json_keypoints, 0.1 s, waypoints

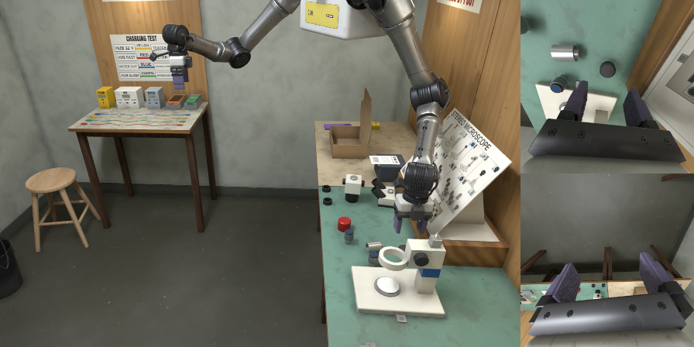R 541 -254 1204, 1 0 -100, -39 -92 -1, 94. L 80 528 892, 0 0 -100, -89 46 0, 58. Base. Camera 836 1172 1587, -34 -80 -49, -91 41 -3
{"right": {"points": [539.6, -254.0, 1323.9, 563.1, -200.9, 1204.4, 519.1, -306.1, 1203.4]}, "left": {"points": [80.3, 528.7, 1011.5, 45.7, 546.2, 891.5, 114.7, 510.5, 891.6]}, "base": [0.0, 0.0, 0.000]}

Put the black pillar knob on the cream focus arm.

{"right": {"points": [540.3, -253.8, 1323.5, 563.8, -200.6, 1204.0, 519.8, -305.7, 1203.0]}, "left": {"points": [79.2, 527.1, 963.1, 44.8, 544.7, 843.1, 114.1, 509.6, 843.2]}, "base": [0.0, -0.1, 0.000]}
